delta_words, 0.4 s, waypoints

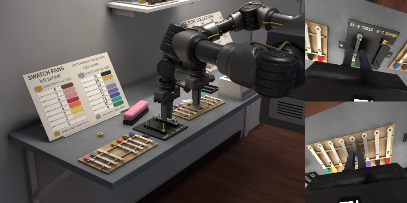R 186 708 1750, 0 100 0, -67 0 -74, 9. L 55 703 1589, 0 100 0, -63 0 -78, 21. Base. Camera 743, 0 37 93, 100 0 0

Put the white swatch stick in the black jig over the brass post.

R left 37 up 39 near 45 ccw 1 close 9 L left 35 up 35 near 52 tipaway 0 B500500500
